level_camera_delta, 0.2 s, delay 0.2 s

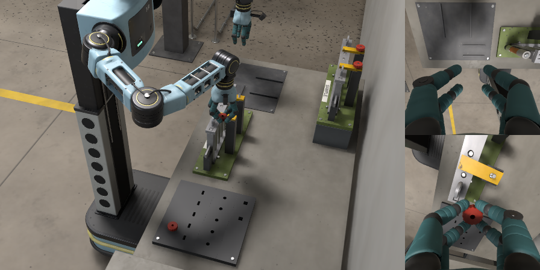R 71 1092 1274, -1 100 -1, 100 1 7, 7, tips 19 -12 130, 19 12 130, -19 12 130, -19 -10 130. L 159 1055 1715, 0 100 0, -31 0 -95, 33, tips 19 24 131, 19 -25 131, -19 -24 131, -19 24 131. Base. Camera 1319, 0 68 73, 100 0 0

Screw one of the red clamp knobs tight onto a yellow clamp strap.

R550496617501465499493t499505498i501495498m501492496r501505498 L500500501500500500499t500500500i500500500m500500499r500499499 B500500500
